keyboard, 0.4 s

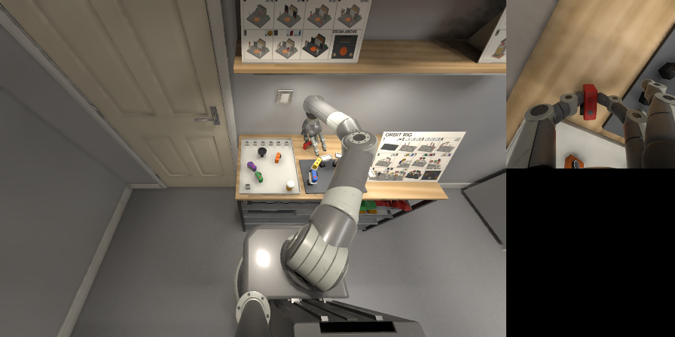R 365 823 739, 19 98 -7, 50 -16 -85, 18, tips 0 -23 175, 30 97 176, 0 19 177, -30 99 175. Base. Camera 889, 0 84 55, 100 0 0

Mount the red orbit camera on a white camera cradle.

> d1 r13 s2 e1 x15 thumb 0 -1 0 middle 0 2 1 ring 0 -4 1
